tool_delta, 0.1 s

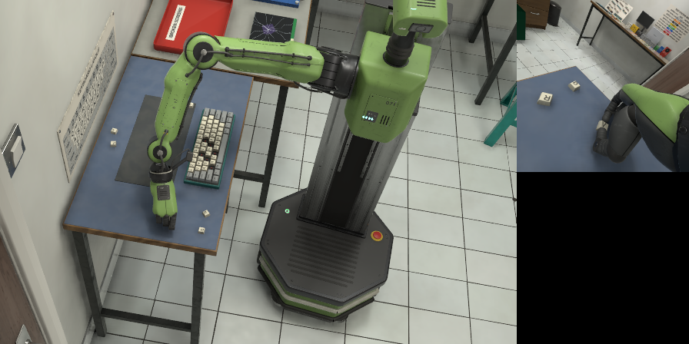R -95 1520 982, 2 100 0, 16 0 -99, 4, tips 18 32 106, 18 60 108, 7 43 67, -10 40 59. Base. Camera 1517, 8 79 61, 99 -10 0

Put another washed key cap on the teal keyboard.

R499501485500500500496t500503498i501494497m500500498r500500499 B500500500
